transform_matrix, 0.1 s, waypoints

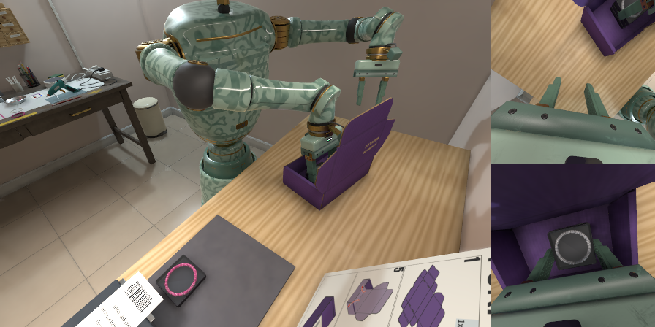R 567 -19 40, 21 0 -98, -2 -100 -1, 73. L 520 247 149, 19 -22 -96, -79 -62 -1, 45. Base. Camera 830 -464 475, -64 44 -63, 61 79 -7
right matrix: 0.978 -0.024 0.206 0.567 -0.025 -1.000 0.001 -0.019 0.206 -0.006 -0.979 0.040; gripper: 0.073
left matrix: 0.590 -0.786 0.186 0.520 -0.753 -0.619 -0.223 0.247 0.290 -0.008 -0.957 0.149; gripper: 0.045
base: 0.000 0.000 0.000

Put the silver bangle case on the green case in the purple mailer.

right matrix: 0.978 -0.040 0.205 0.567 -0.041 -0.999 -0.001 -0.019 0.205 -0.008 -0.979 0.041; gripper: 0.092
left matrix: 0.590 -0.786 0.186 0.520 -0.753 -0.619 -0.223 0.247 0.290 -0.008 -0.957 0.148
base: 0.000 0.000 0.001
